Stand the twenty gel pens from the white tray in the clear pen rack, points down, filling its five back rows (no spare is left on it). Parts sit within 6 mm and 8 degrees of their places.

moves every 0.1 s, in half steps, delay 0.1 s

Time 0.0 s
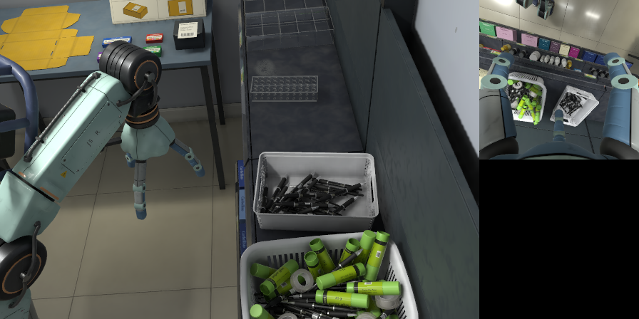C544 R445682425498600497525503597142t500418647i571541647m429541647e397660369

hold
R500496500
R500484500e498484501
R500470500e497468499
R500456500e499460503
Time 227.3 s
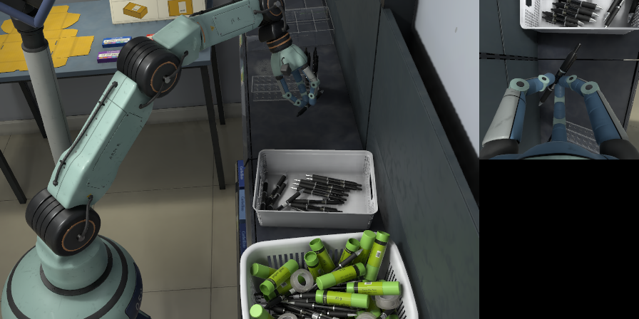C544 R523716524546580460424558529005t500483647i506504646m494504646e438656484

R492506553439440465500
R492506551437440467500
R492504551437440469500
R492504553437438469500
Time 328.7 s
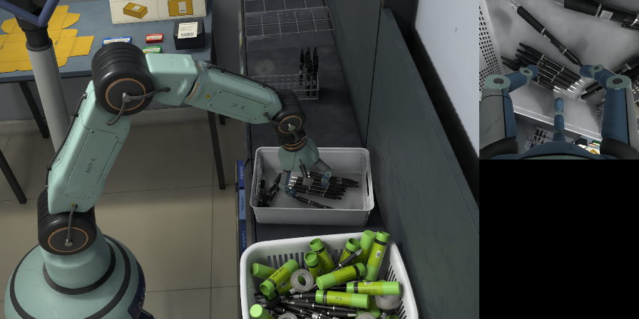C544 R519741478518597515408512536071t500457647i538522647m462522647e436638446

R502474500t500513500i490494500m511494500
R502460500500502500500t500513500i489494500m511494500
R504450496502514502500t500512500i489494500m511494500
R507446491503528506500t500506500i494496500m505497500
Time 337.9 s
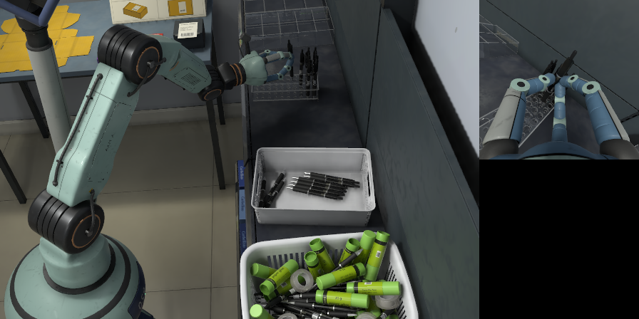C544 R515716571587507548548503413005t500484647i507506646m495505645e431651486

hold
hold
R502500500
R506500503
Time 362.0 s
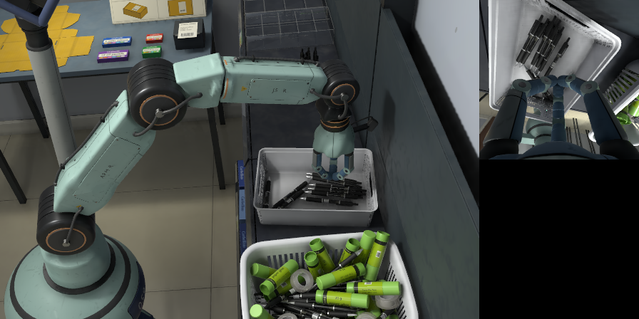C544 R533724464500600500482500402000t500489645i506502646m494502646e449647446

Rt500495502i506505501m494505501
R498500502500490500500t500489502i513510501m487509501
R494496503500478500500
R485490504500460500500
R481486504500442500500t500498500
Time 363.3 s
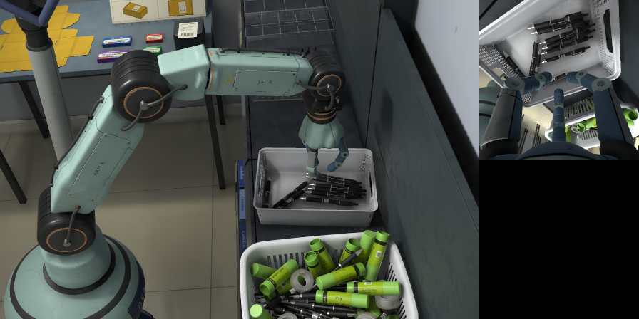C544 R527719466501600500550500413028t500478647i519511647m481510647e443643446

R502502500500502502500t500503500i498498500m502499500
R504512498500510500500t500504498i496497498m505498498
R510524497500522500500t500502500i498498500m502499500
R519546496500540500500t500503499i497498499m504498499
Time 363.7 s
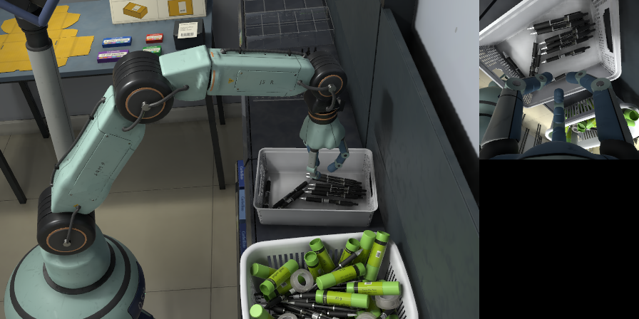C544 R527721466500600500545500411022t500481646i517510646m484509646e445644446

R529566495500558500500t500500501i500500501m499501501
R531576493500562500500
R527578493500558500500
R517570496500542498500
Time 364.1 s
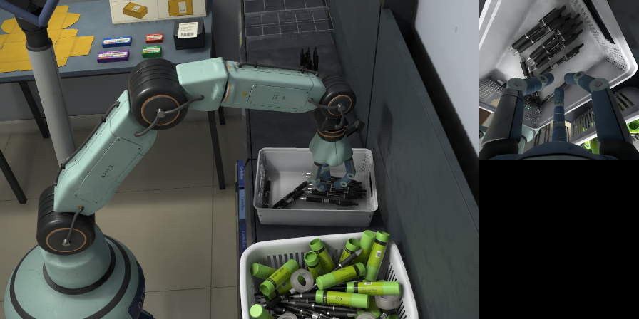C544 R533735465499600500506500400021t500481647i516509646m484510647e453651447

R508558499500524498500
R504540500500510498500
R502528500500504500500
R500516500
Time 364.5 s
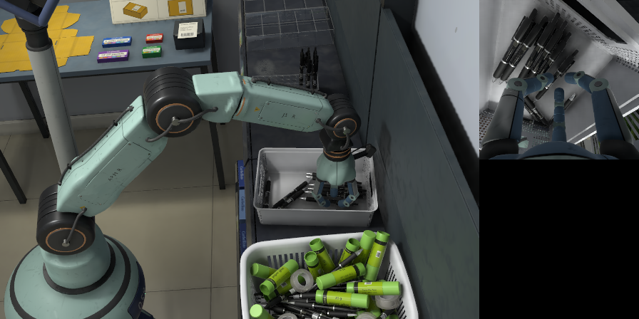C544 R535746464500600500489500401022t500481647i517509647m483510647e456654447

R498508500
R498504500
Rt500499500
hold
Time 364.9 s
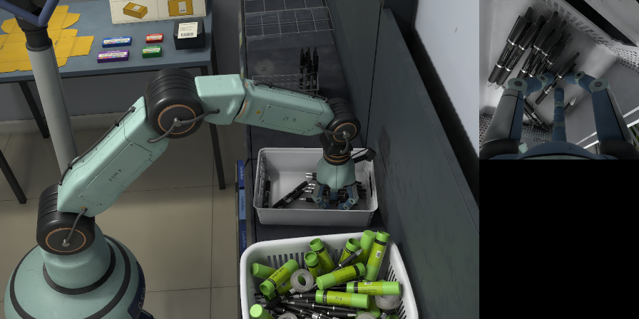C544 R535748464500600500489500401022t500481647i516510647m483510647e456654447

hold
Rt500504500i496497500m504497500
hold
Rt500500501i495497500m504497500
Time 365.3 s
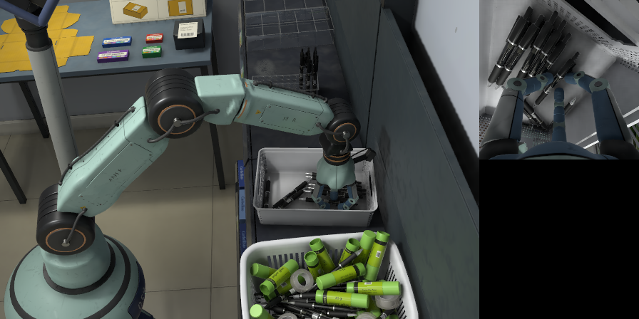C544 R535748464500600500489500401019t500482647i515509647m485509647e456654447

Rt500498500i495497500m505498500
Ri495497500m505498500
Ri495497500m505498500
Ri495497500m505497500
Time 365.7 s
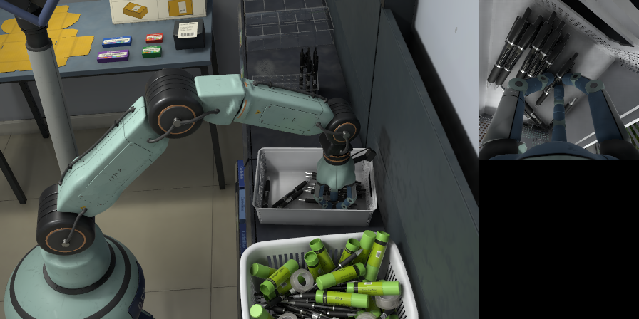C544 R535748464500600500489500401012t500481647i511506647m490506647e456654447

Ri495497500m505497500
Ri495497500m505497500
Rt500504499i496498498m503498498
Rt500507497i493496495m507496495
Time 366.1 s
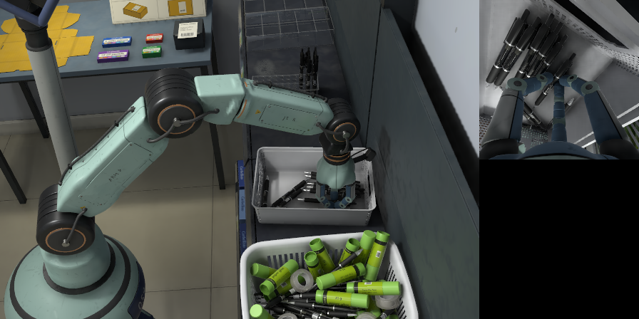C544 R535748464500600500489500401007t500480647i507504648m494503648e456654447

Rt500509496i490495493m509495493
hold
Rt500509497i490494494m509495494
R500502500
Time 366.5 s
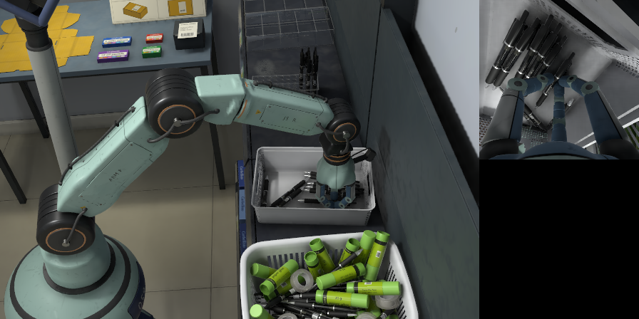C544 R535748464500600500489500401005t500482646i506504646m494503646e456654447

hold
R500500500
R500494500
R500480500
R502454500
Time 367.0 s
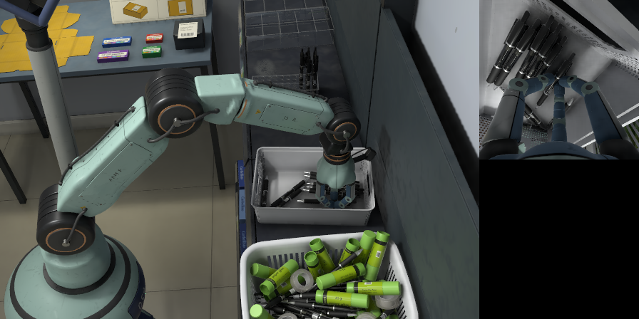C544 R535746464500600500489500401005t500483646i506505647m495504646e456654447

R502432500
R500414500
R500414500
R500434500
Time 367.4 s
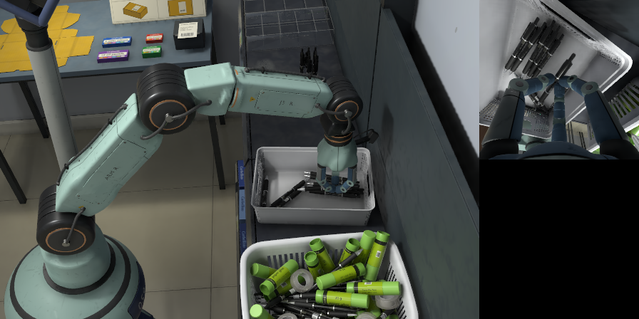C544 R535729464500600500489500401005t500483646i506505647m495504646e452650446

R500460500
R500482500
hold
hold
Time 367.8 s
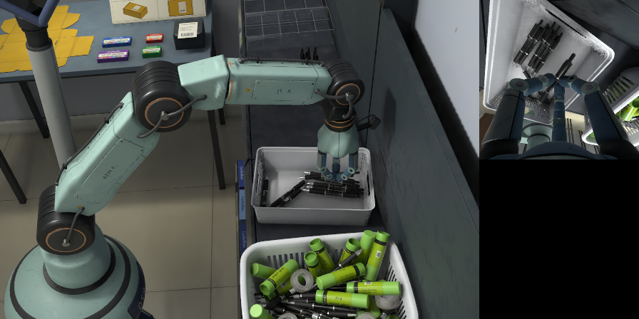C544 R535724464500600500489500401005t500483646i506505647m495504646e451649446

R499500508496488498500
R496498516490472497500
R493496531482452496500
R489494543476432495500
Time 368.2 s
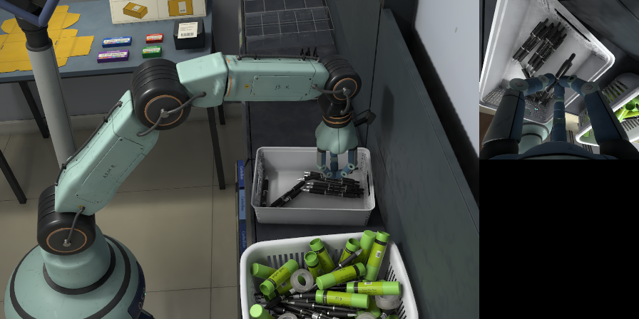C544 R534723468502600493510493401004t500483646i506505647m495504646e450649449

R488492553468412497500
R487490561462400498500
R485490563460396500500
R485490563457396504500
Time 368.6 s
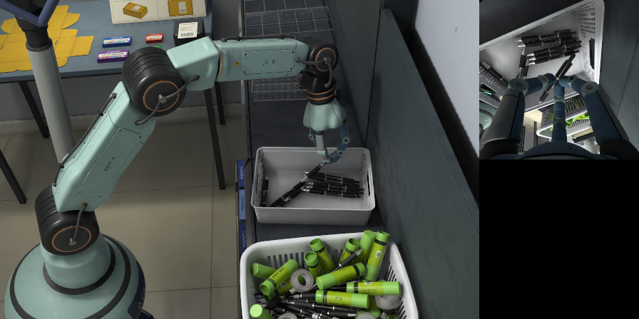C544 R532721479516595473571470436004t500483646i506505647m495504646e445647458

R485490563453398505500
R485492563449400507500
R483492563445402510500
R483492563442404512500
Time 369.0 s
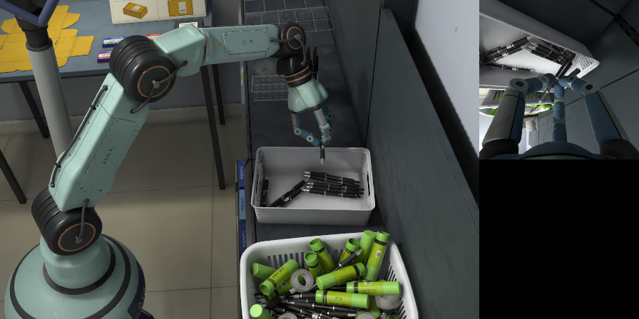C544 R530719492538583460593466515004t500483646i506505647m495504646e439646466

R485494563440406512500
R485494561436408511500
R484496561432412513500
R484496561428414512500
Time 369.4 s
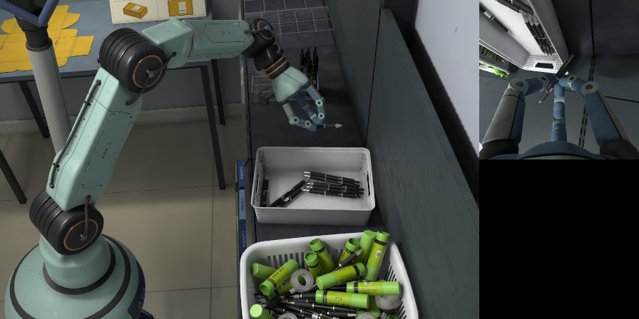C544 R527717505560568457560498580004t500483646i506505647m495504646e434645473

R486496561425416510500
R486496559423420508500
R484498559419422507500
R484498561417424505500
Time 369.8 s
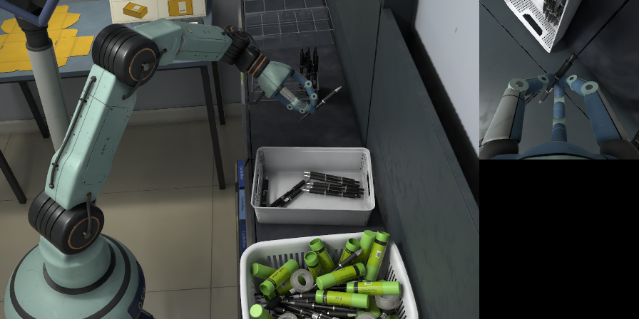C544 R525716519580550466503553585004t500483646i506505647m495504646e430645477

R484498561413428503500
R486498559412432499500
R486500561410434496500
R485500563408434492500
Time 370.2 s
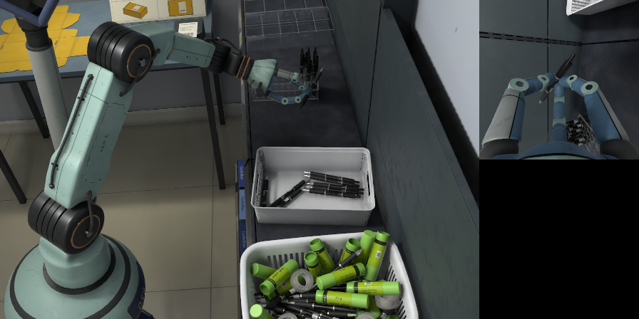C544 R522715533593534484471592526004t500483646i506505647m495504646e427646480

R486500561407438488500
R486500561407440484500
R485500563408444478500
R485500565404444472500
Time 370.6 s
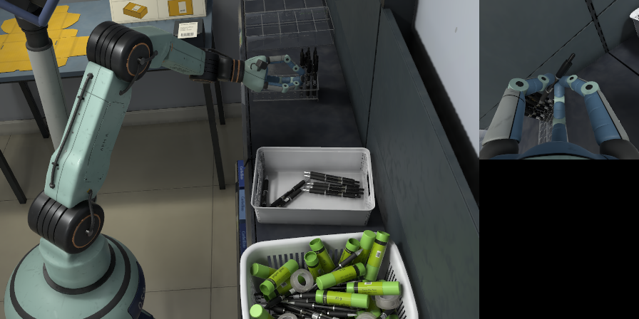C544 R519714547598521508486585449004t500483646i506505647m495504646e427647483

R485502563405448468500
R487502563407450464500
R488504557417456463500
R491502547433464467500
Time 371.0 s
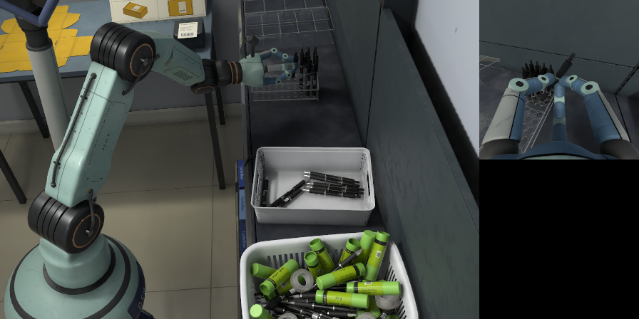C544 R516714562594511533528531409004t500483646i506505647m495504646e428649484

R492502533450474475500
R496502522470484483500
R497502510485492490500
hold
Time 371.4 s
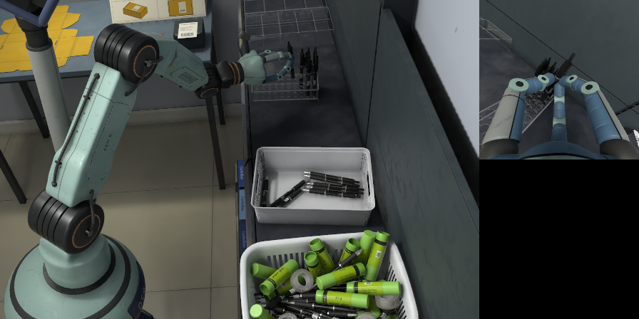C544 R515715567590508542543501410004t500483646i506505647m495504646e429650485

R500498500
hold
hold
hold
R508502503
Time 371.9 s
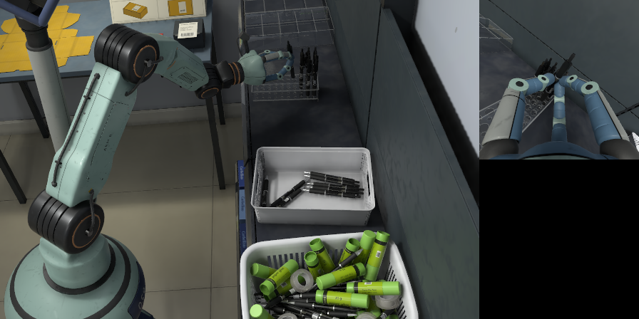C544 R515714567590508543543501410004t500483646i506505647m495504646e429650485

R515506506
R523512510502500502500
R527516513
R521522510502500500500
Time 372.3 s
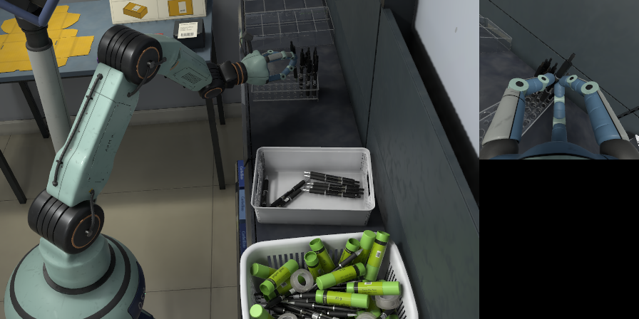C544 R519716569590509543543502410004t500483646i506505647m495504646e432653487

R512526505
R506528503500500502500
R504526502
R504524502497500506500
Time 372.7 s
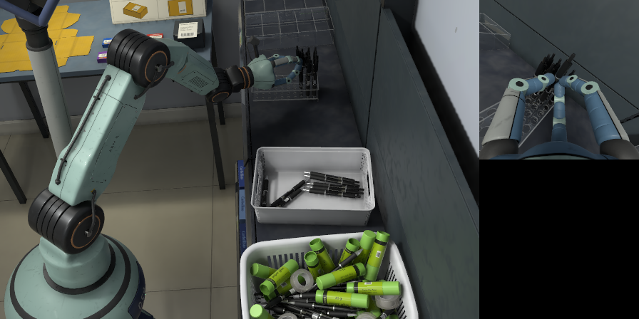C544 R521722570590509543542503410004t500483646i506505647m495504646e434657490

R506518503497500508500
R506516501497500508500
R504514500495500508500
R502512502
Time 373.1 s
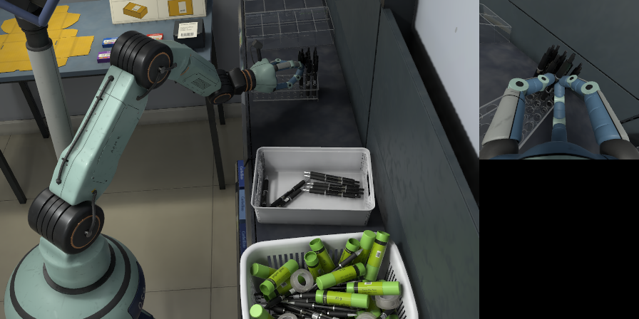C544 R522726571589514542542503409004t500483646i506505647m495504646e435657490

R502508500
R500506500
hold
hold
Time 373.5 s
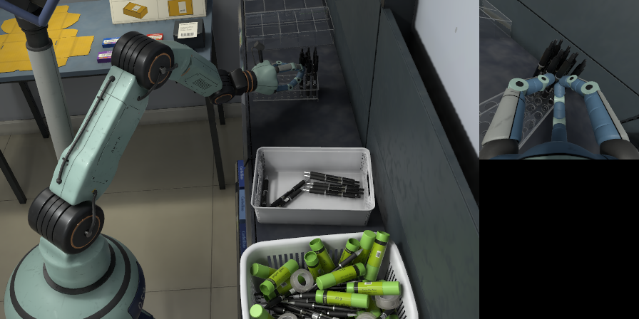C544 R523728571589516542542503409004t500483646i506505647m495504646e435658490

hold
Rt500506497i492494495m507495496
Rt500503498i500499497m499500498
Rt500498499i508504499m491505500
Rt500497500i511505500m488506501
Rm489506502
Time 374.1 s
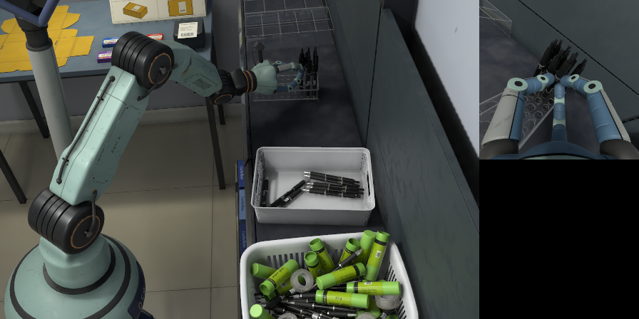C544 R523728571589516542542503409014t500482646i512507645m489507645e435658490

Rt500498501i506503501
R498500500
R494500497m499500500
R487498491
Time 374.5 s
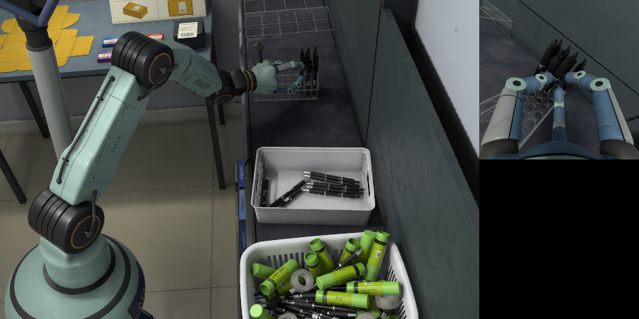C544 R522728571589516542542503409024t500480647i517510646m482510647e435658490

R476496483502502502500
R469492469505510507500
R469486450513522511500
R475484429520538518500
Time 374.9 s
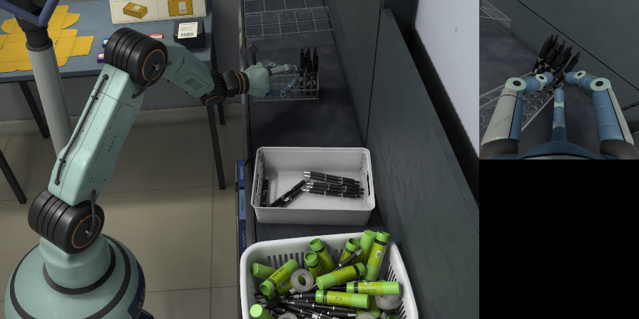C544 R516726564592518536535509407024t500480647i518510647m482510647e431653487

R486484408527552527500
R493486395533564532500
R498488389539572534500
R497490393540574536500
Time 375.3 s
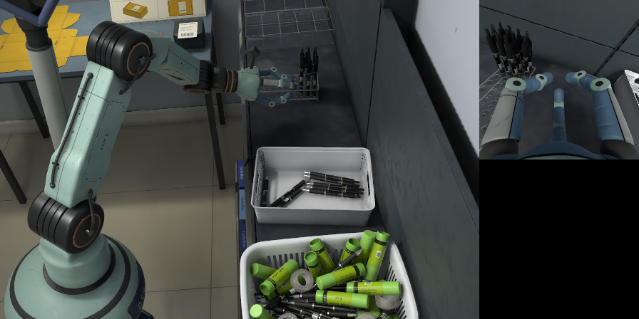C544 R514724541594534501488535407024t500480647i517510647m482510647e426645482

R497490395542574537500
R499490397545574535500
R499490399547576533500
R500490401547576533500
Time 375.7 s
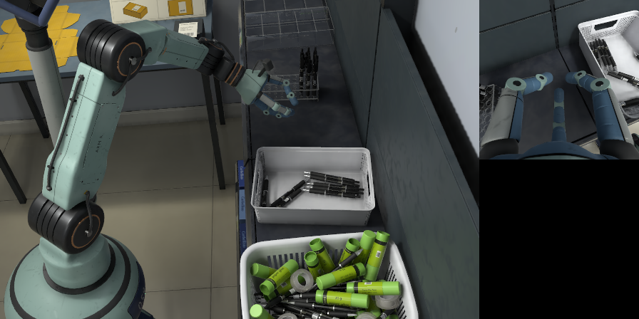C544 R512723518573562471435551444024t500480647i517510647m482510647e425640473

R500490403547576533500
R502492404549576533500
R502492404549574533500
R500490403549574531500
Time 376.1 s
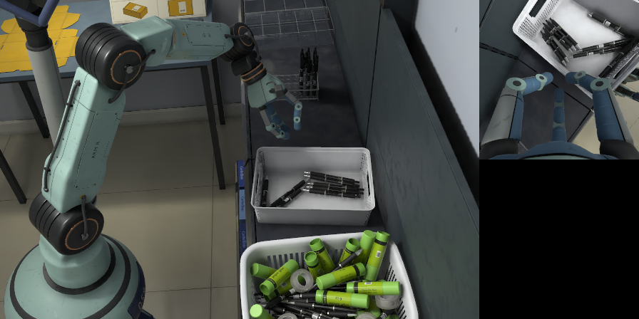C544 R510722497537587468409541506024t500480647i518510647m482510647e428637462

R500490405549574531500
R499492415545570529500
R502492426540562522500
R500494446530546517500
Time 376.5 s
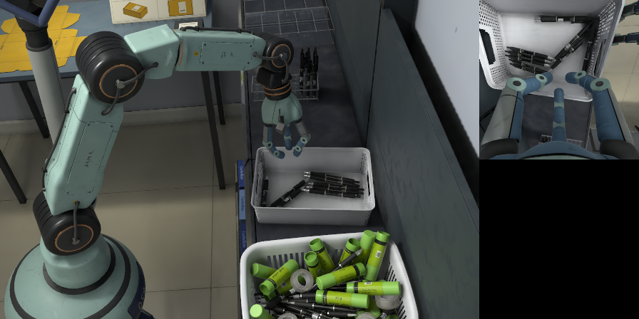C544 R509720479506599490422511561024t500480647i518510647m482510647e430635450

R500494464521530512500
R500496480511518507500
hold
hold
